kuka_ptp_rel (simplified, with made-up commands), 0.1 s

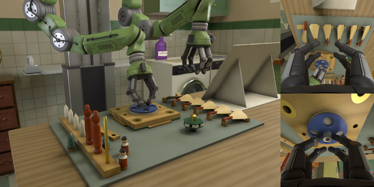R joints -38 -30 62 66 131 98 108, 457 -4 71, 41 -8 -91, 17 99 -1, 23, tips 18 -19 146, 18 20 146, -18 10 143, -18 -9 143. L joints 7 -18 71 60 68 -152 -121, 478 227 170, 0 -7 -100, 100 0 0, 38, tips 18 27 147, 18 -27 147, -18 -27 147, -18 27 147. Torso joints 825. Base. Camera 1112 -437 309, -82 52 -25, 54 84 -1

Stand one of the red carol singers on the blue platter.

R: PTP_REL {A1 0.15, A2 -0.01, A3 0.82, A4 0.04, A5 -0.61, A6 1.35, A7 -0.58}
R: GRIP(38.0)
R: SET_thumb({thumb_x 0.0, thumb_y 1.3, thumb_z 0.0})
R: SET_middle({middle_x 0.0, middle_y 1.7, middle_z 1.2})
R: SET_ring({ring_x 0.0, ring_y -1.7, ring_z 1.2})
L: PTP_REL {A1 0.00, A2 0.07, A3 -0.05, A4 -0.03, A5 -0.02, A6 0.02, A7 -0.02}
L: GRIP(38.0)
